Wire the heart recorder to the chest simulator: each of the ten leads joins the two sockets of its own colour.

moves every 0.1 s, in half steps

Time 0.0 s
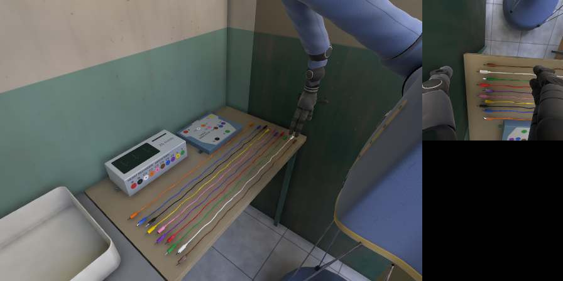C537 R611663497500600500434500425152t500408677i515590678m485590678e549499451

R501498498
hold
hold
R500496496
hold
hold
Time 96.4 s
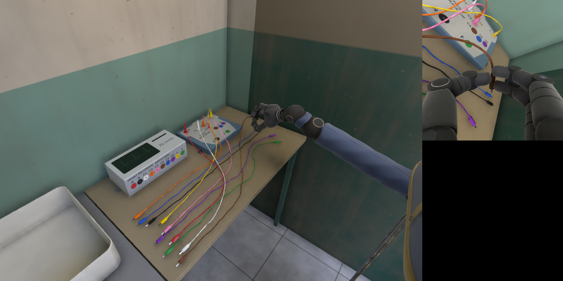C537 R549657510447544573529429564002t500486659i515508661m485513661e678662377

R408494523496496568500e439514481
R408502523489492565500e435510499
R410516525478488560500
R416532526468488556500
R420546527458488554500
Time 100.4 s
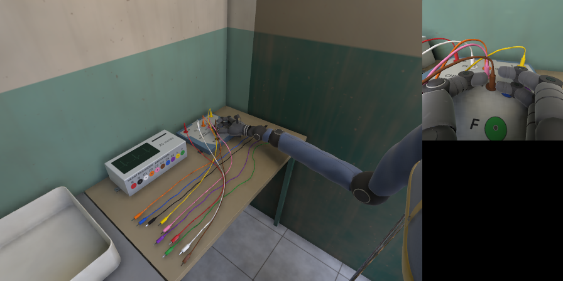C537 R503679528417513555555502583015t500480658i515518660m485518659e637662389

R506494496t500498500i500502500m500506501
R521484487m500505501
R536468476503500499500
R538446470517508481500m500499500e542508472
R538430470531514461500m500497500
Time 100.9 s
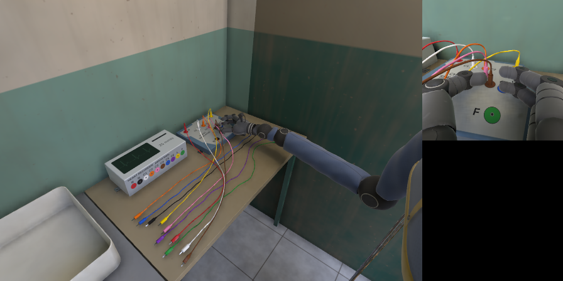C537 R509673525420515557557494582020t500479658i515520660m485523660e644664384

R540428476536516450500
R548434479534514445500
R560454486525508443500
R573474491518504440500
R578492495507500440500
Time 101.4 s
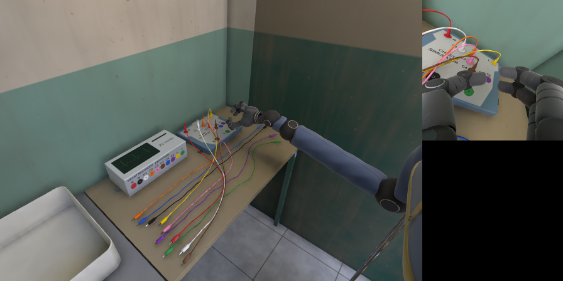C537 R525660520439535571548446569019t500478658i515520660m485520660e658664383

R580500496501498440500
R579506498494500441500
R576510499487500443500e535474577
R575510501482502445500e518474577
R577508501479504446500e495480560
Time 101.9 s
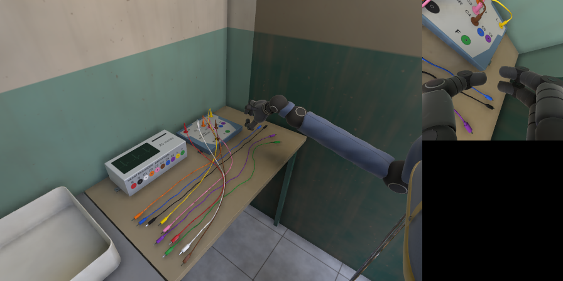C537 R547663519466566566515434574019t500478658i515520660m485520660e670658400

R576510499475502451500e463494526
R576510499473500454500
R579514498473492456500
R577516497471484460500
R574520494471478464500e422514474
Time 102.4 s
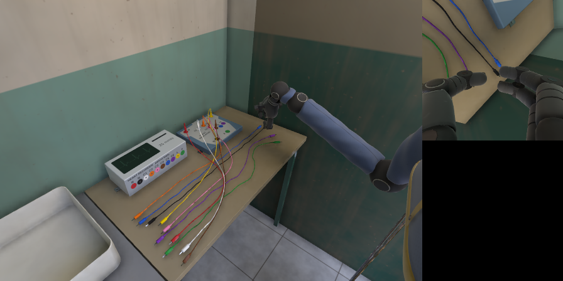C537 R569668518494588547486453587019t500478658i515520660m485520660e656659399

R567518495474474470500
R556518495475476477500
R543512496481482483500
R526508495489490489500
R508500497495498496500
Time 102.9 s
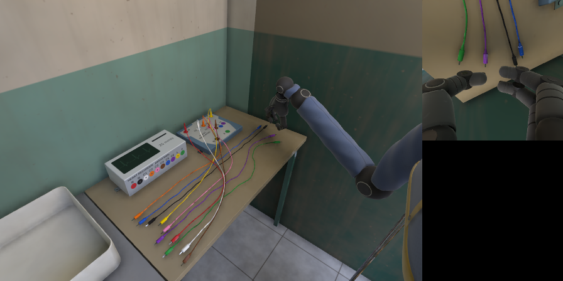C537 R583673517504596529462474589019t500478658i515520660m485520660e643661394

hold
hold
R491518496489500495500
R483540495475500492500
R479550493469498492500
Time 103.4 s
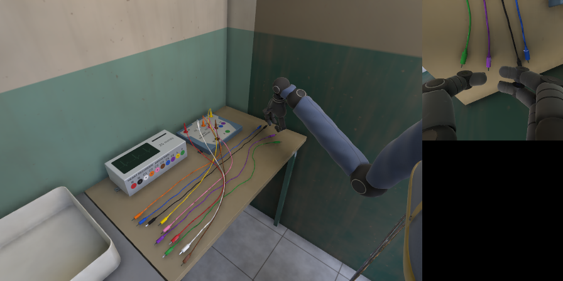C537 R581678516507598520462484591019t500478658i515520660m485520660e637660397

R481550494471498492500
R486550492481500494500
R492544492493500497500
R499536493498500499500
R500524496
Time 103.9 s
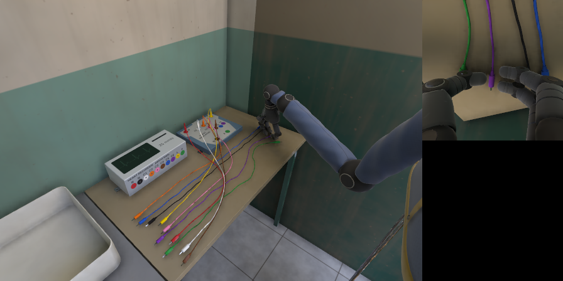C537 R578691515511599504461501592019t500478658i515520660m485520660e631658400

R499512497
hold
hold
R502498496499500502500t500503500i500498502m500497500
R502494496t500501499i500501501m500499499
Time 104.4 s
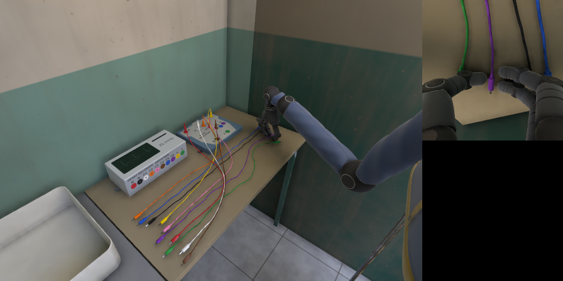C537 R578693516510599504461500592018t500479658i515519659m485519660e631658399

Rt500503498i500498500m500497498
Rt500506498i500496499m500495498
R502496496t500506498i500495498m500495498
Rm500496499
Rt500504499i500497499m500496499
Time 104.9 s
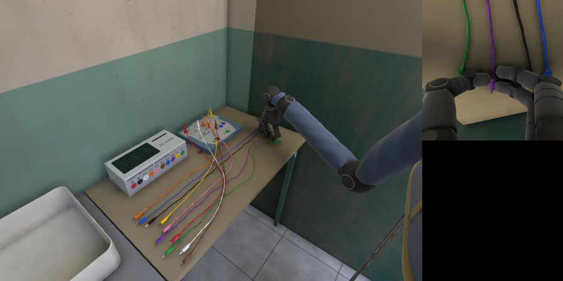C537 R578692515510599504461500592006t500485656i515515658m485514658e630658399

Rt500496503i500498502m500503502
hold
Ri500498502
Ri500496501m500501501
Ri500496500
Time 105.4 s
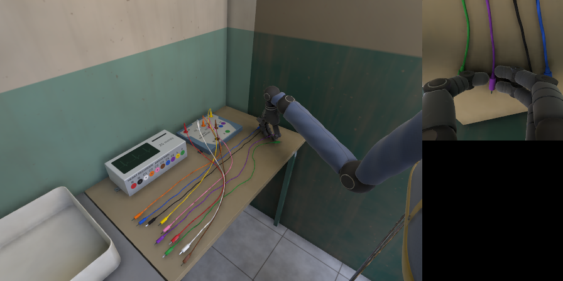C537 R578692515510599504461500592010t500482659i515512660m485517660e630658399

Ri500495500
Ri500495500
Ri500495500
Ri500495500
Rt500504499i500499499m500497499
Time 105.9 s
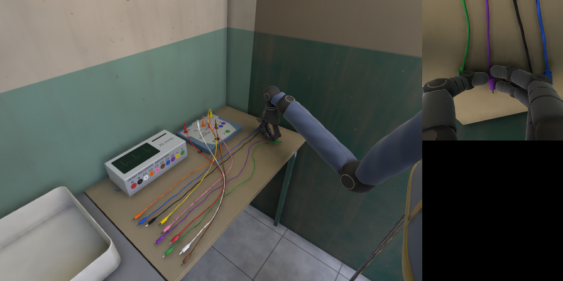C537 R578692515510599504461500592007t500481659i515505660m485517660e630658399

Rt500505498i500500499
Rt500505498i500500499m500497499
Ri500498499m500497499
hold
Rt500503499m500497499
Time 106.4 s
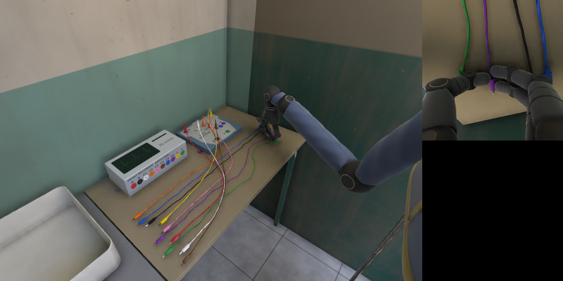C537 R578692515510599504461500592003t500485658i515506660m485515660e630658399

R501496498t500504498i500497498
R501486498i500496498m500496498
R501474498502498501500t500505498
R499454497504496500500i500495498m500495498
R500438496512496498500t500506497i500495497
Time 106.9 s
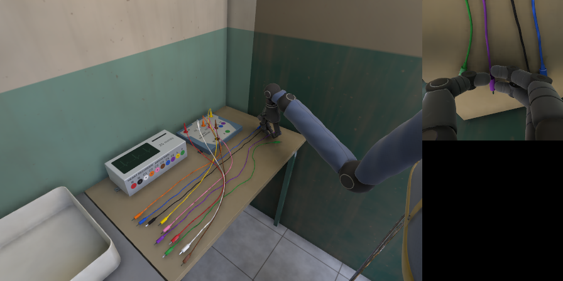C537 R578687515509599505460499592002t500485658i515506660m485514660e630658399

R502430496526490495500t500507497i500494497m500494498
R502432494540486497500i500493496m500494497
R494434498545488506500t500508496m500493497
R485436500545494516500i500492496
R470444505543502533500t500509495m500492496
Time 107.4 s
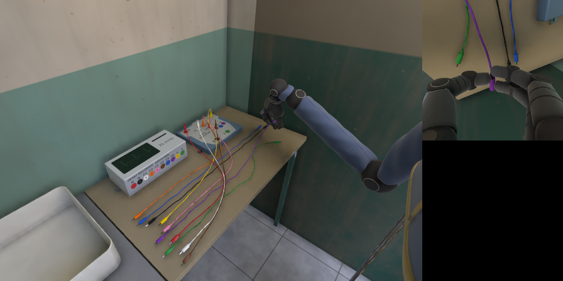C537 R576669516506592540453467582002t500485658i515506660m485514661e654659400

R457456510539510548500i500491495
R449468514533516561500t500510495m500491496
R446474517529518570500e574502463
R444480516528516574500t500511494i500490494m500491495e551510445
R441484517526512573500e515520422
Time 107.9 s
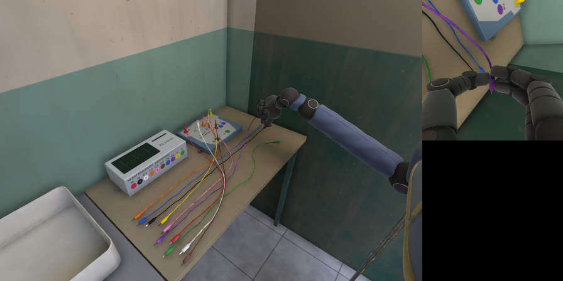C537 R561660521469568567494429570001t500486659i515505661m485513661e675659394

R441488517523506570500e486526414
R443486518520500567500e473522428
R440490519514496562500e469516455
R440490521507490557500
R441496523495486550500
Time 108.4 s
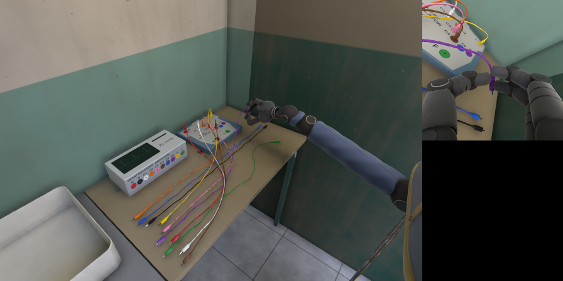C537 R544657526439531573536429560001t500486659i515505661m485513661e667664380

R441506521483484547500
R443518522471482551500
R446532521460480550500
R452538521449480550500
R454542522442482552500
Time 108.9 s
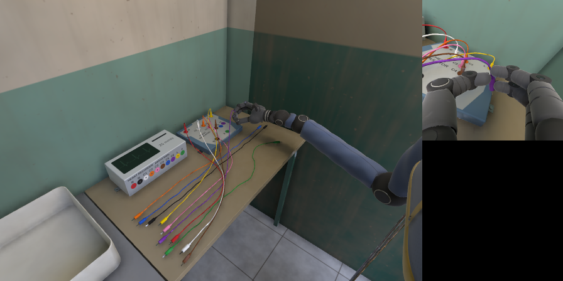C537 R528663533418517555549471582001t500486659i515505661m485513660e655662389

R449540524454488537500
R444532525477494519500
R445522523491496507500
R456512517
R477502510
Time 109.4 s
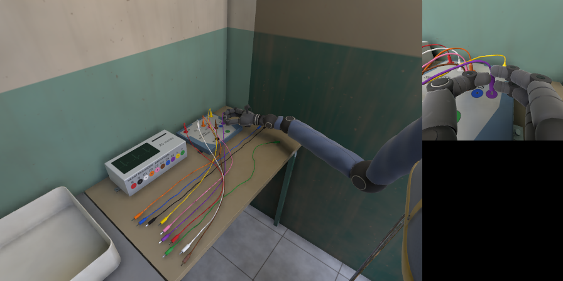C537 R514672539412511545546500589001t500486659i515505661m485513660e641659400

R493498501
Rt500508495i500492495m500493496
hold
Rt500509495i500491495
R500500500493502501500t500511494i500490495m500492496
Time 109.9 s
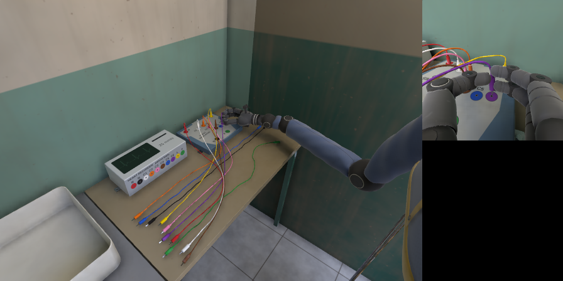C537 R513672540412512545546499589001t500486659i515505661m485513660e640659401

R498502504487502505500i500490494m500491495
R499504502489500506500
R500506500495500502500
R501508498
R502506496
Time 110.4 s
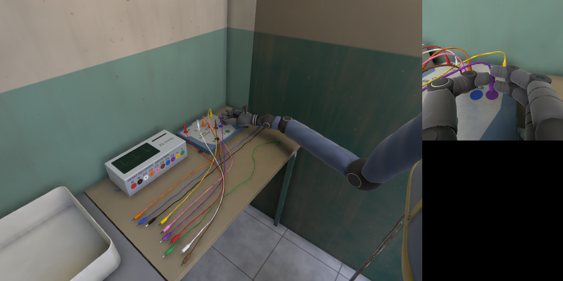C537 R513674541412513545546507588001t500486659i515505661m485513660e638658402

R504506495
R504508495
R504510495t500513492i500489493m500490494
R504510495t500514492i500488493m500489494
R507512494t500515490i500487492m500488493
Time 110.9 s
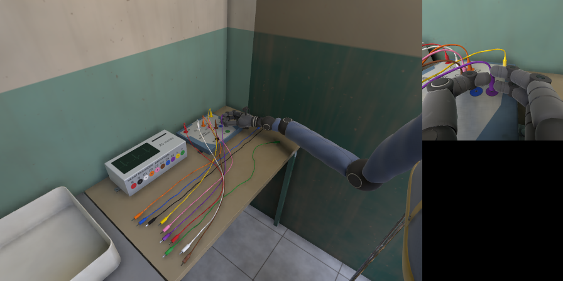C537 R514676541412512545546507588001t500486659i515505661m485513661e638658401

R504514495
R504516495t500516490i500487492m500487492
R503516497
hold
R502514496
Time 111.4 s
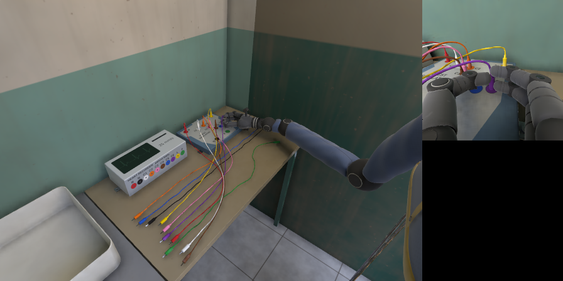C537 R514677540412512545546507588001t500486659i515505660m485513661e638658402

hold
hold
R503508497
R503502497
R503500497t500511492i500493495m500492494
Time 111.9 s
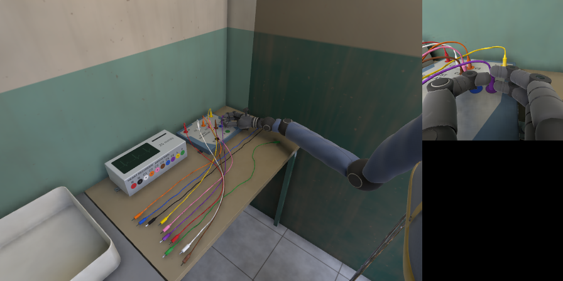C537 R514677541412512545546507588001t500486659i515505660m485513661e638658402

Rt500502497i500504498m500499497
Rt500496500i500512500m500504499
Rt500495500i500513500m500505499
R502498496t500494500m500506501
Rt500497500m500505501
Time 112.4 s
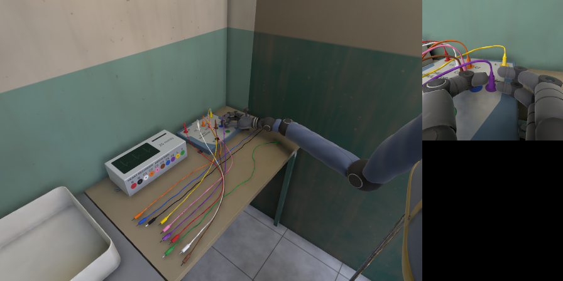C537 R514678540412513545546507588015t500480659i515518660m485517660e638658401

Ri500501501
R504494495t500499500i500502500m500505500
R520482489
R536470480503500497500m500504500
R539458479519506486500m500500501
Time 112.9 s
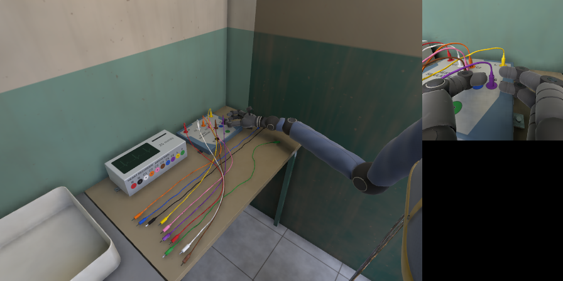C537 R520674538412514546547504588020t500479659i515520660m485523660e642660398

R529452482533510472500m500498500
R520450482539512464500
R521452487536514459500
R524456488532512455500m500499500
R530460491529512451500
